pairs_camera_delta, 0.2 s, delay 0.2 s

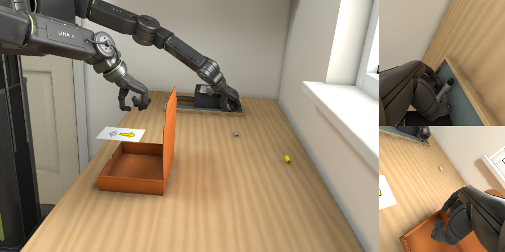R -152 -39 974, -6 94 35, 93 -7 35, 9, tips 14 24 90, 15 55 92, 5 36 62, -8 34 55, -18 33 50. L 164 -65 1434, -2 77 64, -100 -4 2, 8, tips 14 -25 90, 15 -54 92, 5 -36 59, -8 -35 51, -18 -34 46. Base. Camera 443, 5 -94 -35

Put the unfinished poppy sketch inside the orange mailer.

R: grip=-1 thumb thumb_x=-1 thumb_y=-1 thumb_z=+0 index index_x=+1 index_y=+1 index_z=+0 middle middle_x=+0 middle_y=+0 middle_z=+0 ring ring_x=+0 ring_y=+0 ring_z=+0 little little_x=+0 little_y=+0 little_z=-1 | L: position x=+1 y=-7 z=-5 grip=-1 thumb thumb_x=+0 thumb_y=-1 thumb_z=+0 index index_x=+1 index_y=+0 index_z=-1 middle middle_x=+0 middle_y=+0 middle_z=+3 ring ring_x=+0 ring_y=+0 ring_z=+2 little little_x=+0 little_y=+0 little_z=+2 | base forward=+0 left=+0 turn_left=+0.0
